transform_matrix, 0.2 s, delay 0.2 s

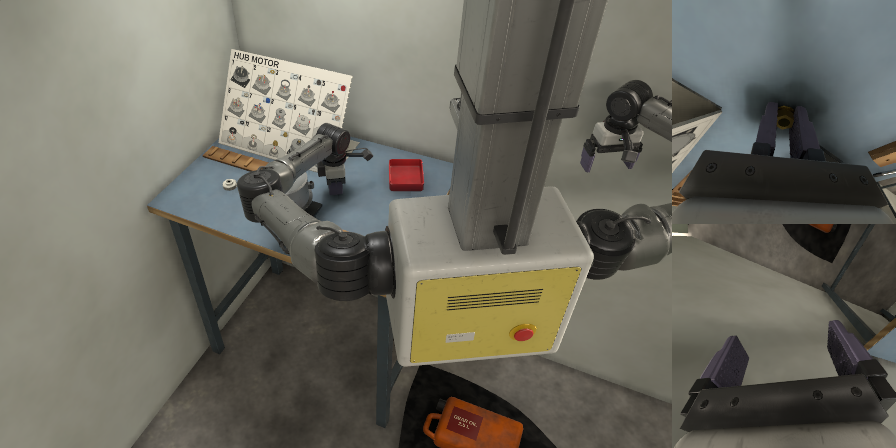R 401 -434 1022, 0 0 -100, 0 100 0, 94. L 630 220 817, 0 0 -100, -100 -3 0, 18. Base. Camera -668 272 1922, 72 -3 -69, -8 -100 -4
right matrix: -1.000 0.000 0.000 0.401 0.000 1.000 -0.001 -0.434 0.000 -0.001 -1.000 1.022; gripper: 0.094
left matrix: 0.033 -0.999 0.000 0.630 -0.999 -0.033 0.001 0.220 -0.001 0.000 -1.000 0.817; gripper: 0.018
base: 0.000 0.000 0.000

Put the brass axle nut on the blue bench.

right matrix: -1.000 0.000 0.000 0.400 0.000 1.000 -0.001 -0.434 0.000 -0.001 -1.000 1.022
left gripper: 0.033
